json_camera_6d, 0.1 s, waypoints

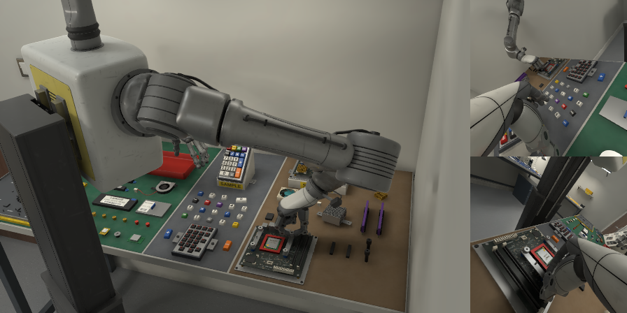R 164 224 1265, 5 87 50, -100 2 6, 0, tips 18 40 122, 19 64 124, 7 49 67, -11 47 61. L -161 8 1484, 8 86 51, -76 -28 59, 104, tips 9 10 133, 25 -112 135, 7 -113 135, -11 -113 131. Base. Camera 880, -7 -86 -51
{"right": {"position": [0.164, 0.224, 1.265], "rotation": [-0.041, 0.501, -0.864, -0.998, 0.019, 0.058], "gripper": 0.000, "thumb": [0.018, 0.040, 0.122], "index": [0.019, 0.064, 0.124], "middle": [0.007, 0.049, 0.067], "ring": [-0.011, 0.047, 0.061]}, "left": {"position": [-0.161, 0.008, 1.484], "rotation": [-0.646, 0.429, -0.631, -0.760, -0.278, 0.588], "gripper": 0.104, "thumb": [0.009, 0.010, 0.133], "index": [0.025, -0.112, 0.135], "middle": [0.007, -0.113, 0.135], "ring": [-0.011, -0.113, 0.131]}, "base": [0.000, 0.000, 0.000]}

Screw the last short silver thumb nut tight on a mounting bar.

{"right": {"position": [0.166, 0.226, 1.262], "rotation": [-0.690, 0.408, -0.598, -0.722, -0.326, 0.610], "gripper": 0.000, "thumb": [0.018, 0.052, 0.117], "index": [0.021, 0.053, 0.118], "middle": [0.007, 0.049, 0.067], "ring": [-0.011, 0.047, 0.061]}, "left": {"position": [-0.161, 0.007, 1.484], "rotation": [-0.646, 0.429, -0.631, -0.760, -0.278, 0.588], "gripper": 0.104, "thumb": [0.009, 0.010, 0.133], "index": [0.025, -0.112, 0.135], "middle": [0.007, -0.113, 0.135], "ring": [-0.011, -0.113, 0.131]}, "base": [0.000, 0.000, -0.001]}
